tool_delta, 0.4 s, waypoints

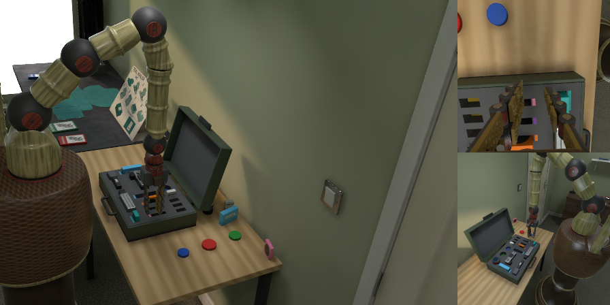R -176 1075 1467, 0 100 0, -89 0 -46, 31. Base. Camera 1209, 5 48 87, 99 -10 0

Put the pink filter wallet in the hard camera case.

R589380505500500508499 B500500500
